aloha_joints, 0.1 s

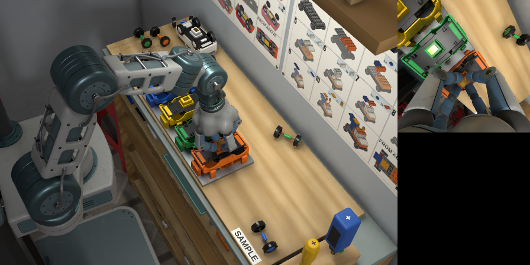R joints 108 -116 21 101 2 49 86, 438 -107 108, 16 -1 -99, 17 -98 3, 14, tips 0 -16 156, 21 0 156, 0 17 156, -20 0 156. Torso joints 544. Base. Camera 51 -813 1135, 26 57 -78, 91 -42 0
[1.886, -2.029, 0.371, 1.758, 0.043, 0.853, 1.503, 0.09, 0.000, -0.016, 0.156, 0.021, 0.000, 0.156, 0.000, 0.017, 0.156, -0.020, 0.000, 0.156, 0.544, 0.000, 0.000, 0.000]

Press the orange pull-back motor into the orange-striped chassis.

[1.883, -2.026, 0.361, 1.753, 0.044, 0.867, 1.502, 0.00, 0.000, 0.002, 0.146, -0.006, 0.003, 0.140, 0.000, -0.009, 0.139, 0.006, 0.003, 0.140, 0.544, 0.000, 0.000, 0.000]
